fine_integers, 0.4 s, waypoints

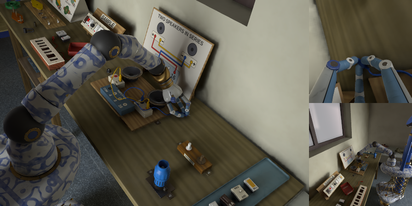R 647 -228 17, 14 -60 -79, -17 77 -61, 11, tips 0 -16 147, 12 3 145, -12 3 145. Base. Camera -201 -609 850, 64 41 -65, 59 -80 8
64710,-22769,1683,-3210,28863,-9913,1056,0,-1551,14686,1159,328,14456,-1195,281,14479,0,0,0

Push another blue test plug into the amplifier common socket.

63711,-19940,12996,3,28040,-5363,0,0,-1496,14642,-124,138,13863,106,94,13882,1,0,0
